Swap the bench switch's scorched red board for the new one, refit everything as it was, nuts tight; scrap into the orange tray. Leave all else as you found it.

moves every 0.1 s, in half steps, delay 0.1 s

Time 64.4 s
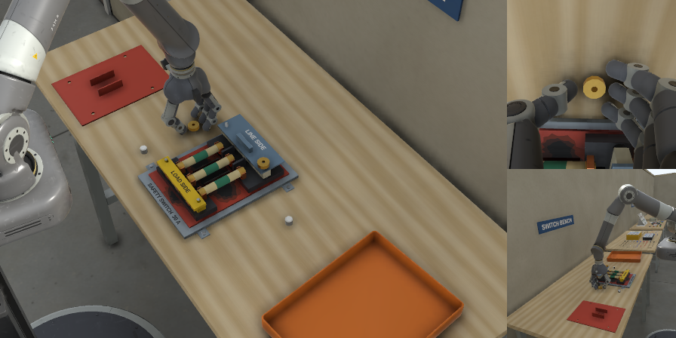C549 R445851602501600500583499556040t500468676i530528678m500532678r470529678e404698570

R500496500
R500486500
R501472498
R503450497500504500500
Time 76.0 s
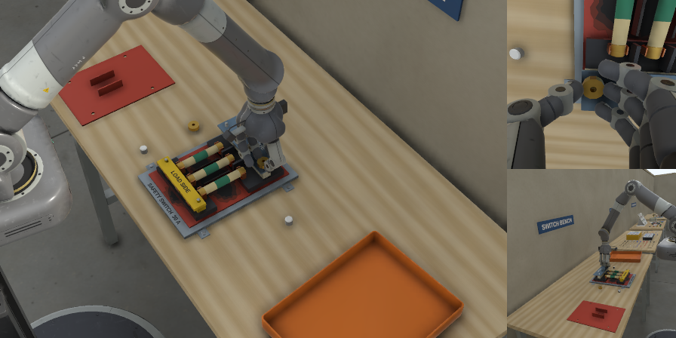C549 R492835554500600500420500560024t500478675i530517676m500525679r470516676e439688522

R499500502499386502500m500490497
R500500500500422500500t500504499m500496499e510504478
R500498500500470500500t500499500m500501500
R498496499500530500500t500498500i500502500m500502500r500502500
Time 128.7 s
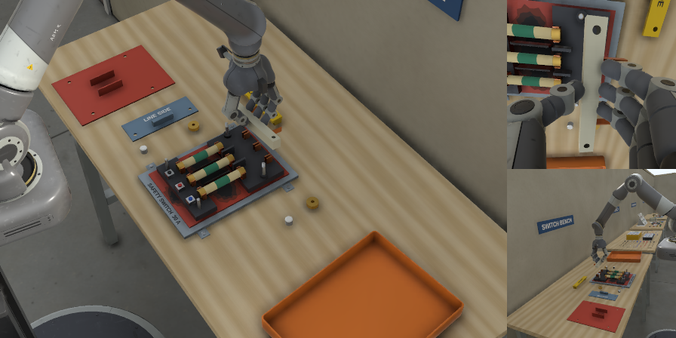C549 R489819574501600504580497559016t500479676i530519678m500519678r470518677e423685543

R587546506511500498500
R587548504512502496500
R583554503510502495500i500486495m500486495
R577560505510500495500
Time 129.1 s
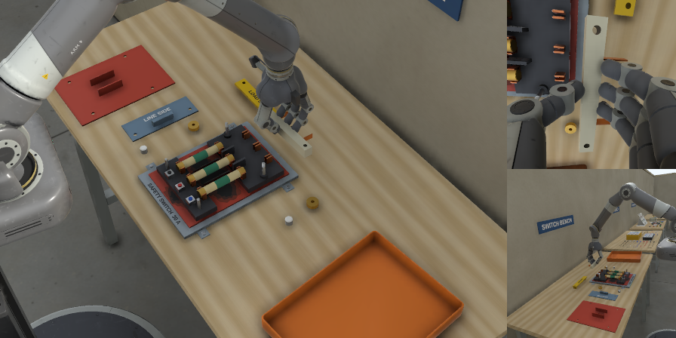C549 R510831576503599512581491558016t500479676i530519678m500519678r470518677e438699541

R558568505508500496500
R537572502506500496500
R519562500e522548503
R506544502
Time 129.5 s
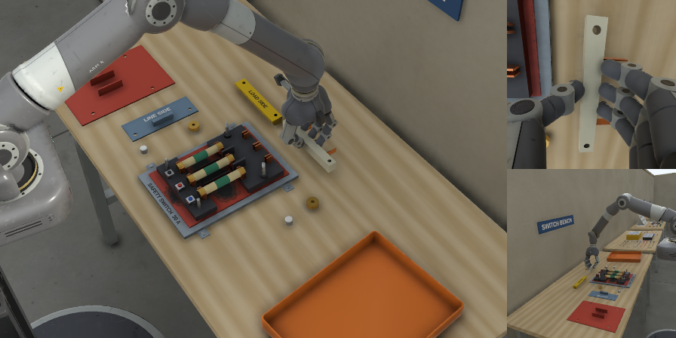C549 R519846577504599516580487558016t500479676i530519678m500519678r470518677e446713540

R500528500
R500516500
hold
hold
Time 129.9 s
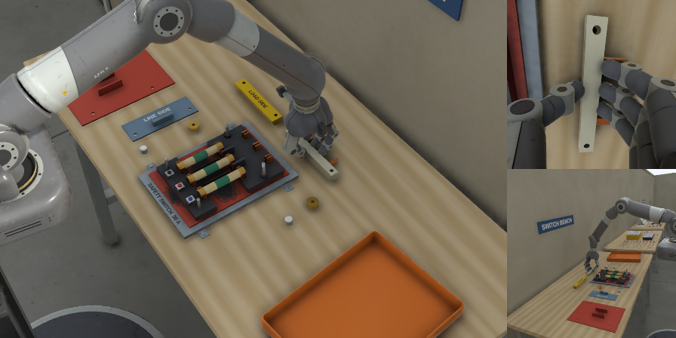C549 R520850577505599516580486558016t500479676i530519678m500519678r470518677e447716540

R498500499
hold
Rt500518493i500490497m500489496r500491497
Rt500506498i500496499m500496499r500497499
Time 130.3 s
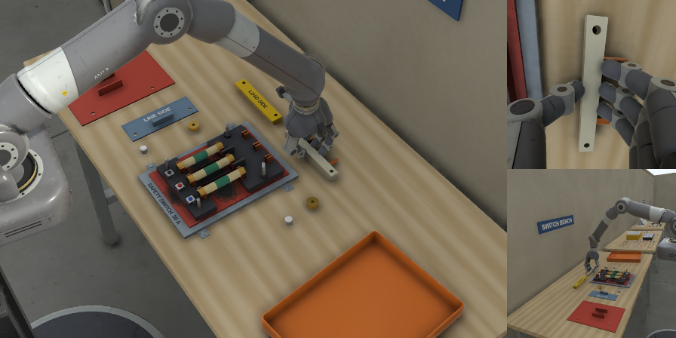C549 R520850577505599516580486558018t500478676i530520679m500519679r470519678e447716540

R500498500t500499500i500501500m500501500r500501500
Rt500498500i500502500m500502500r500502500
R500498500t500497500i500504500m500503500r500503500
R500498500t500497500i500504500m500504500r500504500
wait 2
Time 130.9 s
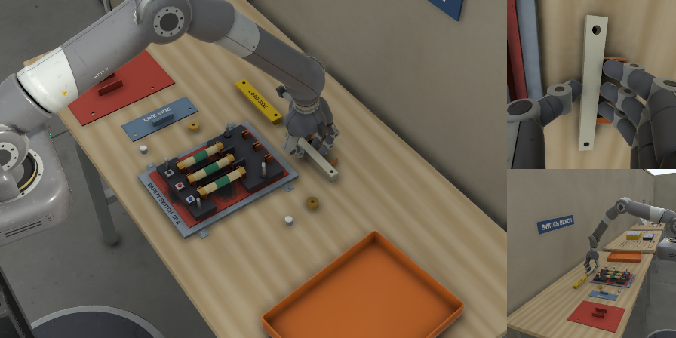C549 R520850577505599516580486558026t500475676i530524679m500524679r470523678e447715540

hold
R500486500i500500499m500500499r500501500
R500470500
R498446499500498500500
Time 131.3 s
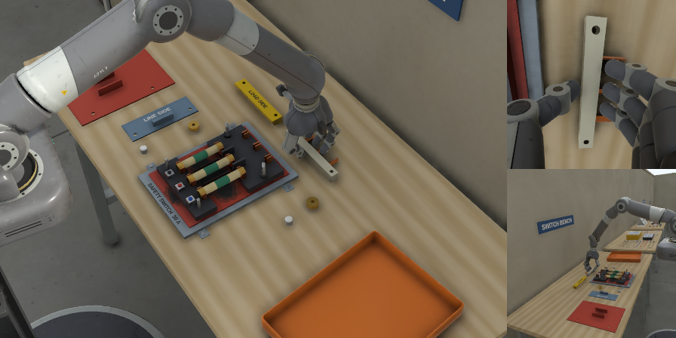C549 R520847577505599516580486558026t500474676i530524678m500524678r470524678e446713540

R492426499499494502500t500496499i500503500m500503500r500504500
R479418499497482503500t500488499i500511500m500512500r500512500
R465424499495468503500t500480499i500519500m500520500r500520500
R443440500490448503500t500474500i500525500m500525500r500525500
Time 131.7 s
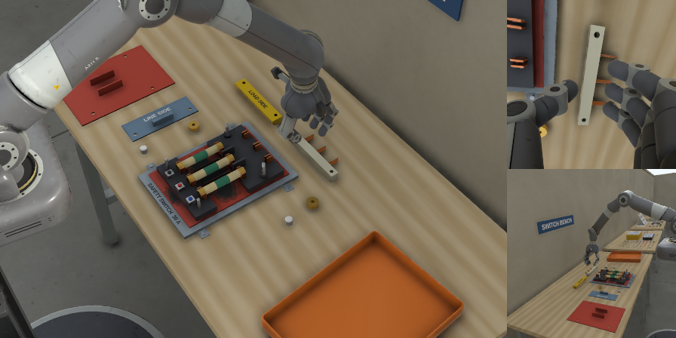C549 R515830577502599515572488569045t500465676i530533678m500534678r470534678e441701538

R425454502485430506500t500472500i500527500m500527500r500527500
R413460502484420505500t500471500i500528500m500528500r500528500
R404458501483414501500t500470500i500527500m500527500r500527500
R401456500482412498500t500479500i500521499m500521499r500521499
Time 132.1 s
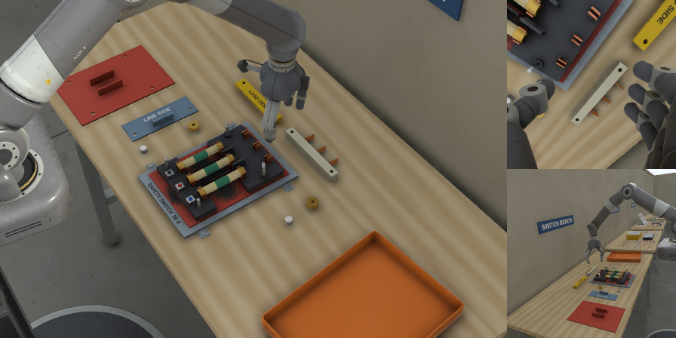C549 R494819576496600501513499599119t500429677i530571679m500571679r470571679e432689537

R403458501482412496500t500484499i500513499e434442509
R413464500485422495500
R426474500487434494500i500502500m500502500r500502500
R441498499491448495500t500499500
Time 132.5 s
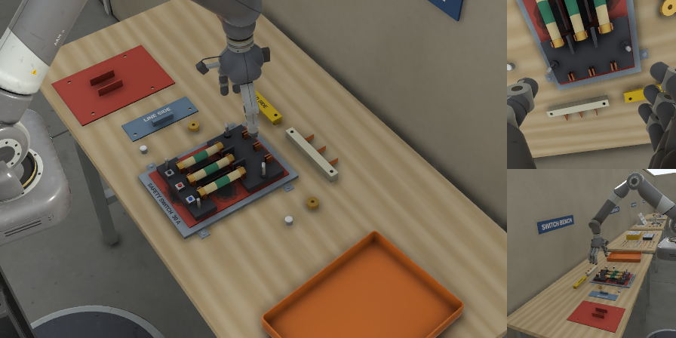C549 R478812576503600492463509593137t500419676i530579678m500579678r470579678e418677537

R458526500492462497500
R477562501496478499500
R489590501498490499500
R496600501
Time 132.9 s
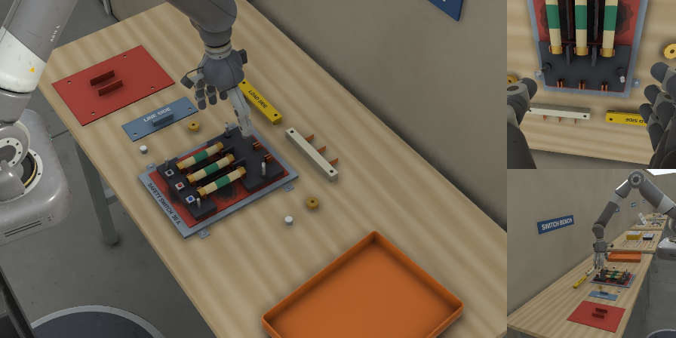C549 R472824576507599489446513583138t500419676i530579678m500579678r470580678e419680541

R498600499
R498584499
R500564500
R500542500
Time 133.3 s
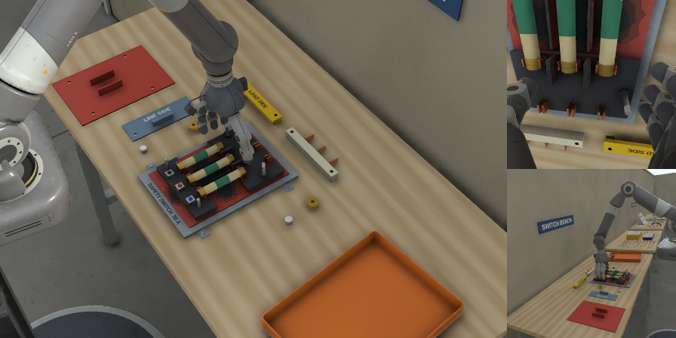C549 R471843576506599489446513583138t500419676i530579678m500579678r470580678e426692548

R500526500t500505500i500495500m500496500r500496500
R500512500t500512500i500488500m500488500r500488500
Ri500488500m500488500r500488500
R500502500t500508500i500488500m500488500r500488500
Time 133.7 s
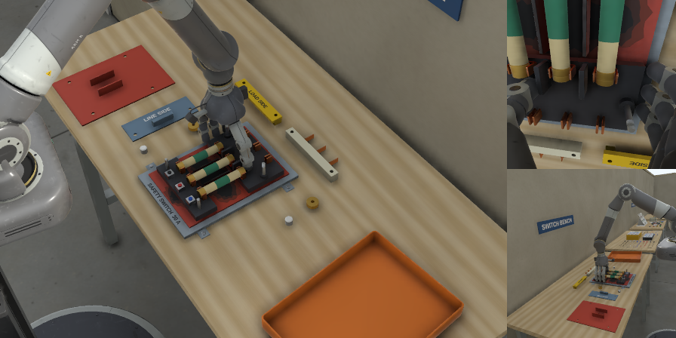C549 R471847576507599489446513583121t500426676i530570678m500570678r470571678e427694549

R500502500t500502502i500497501m500497501r500497501
Rt500521504i500489502m500489502r500489502
Rt500540501i500481502m500481502r500481502
Rt500546498i500477501m500477501r500477501
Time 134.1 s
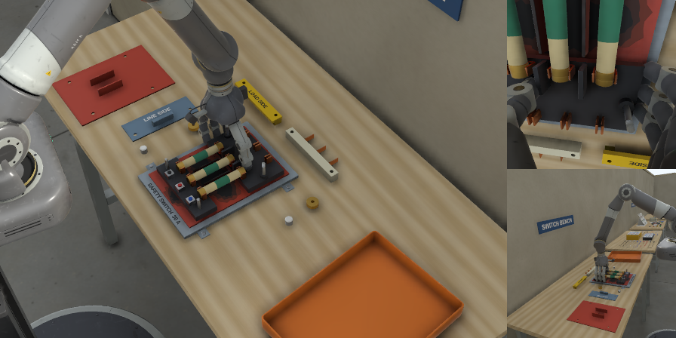C549 R471847576507599489446513583119t500427677i530569678m500569678r470570678e427694549

Rt500547496i500473500m500473500r500473500
hold
R500492500r500472500
R500482500
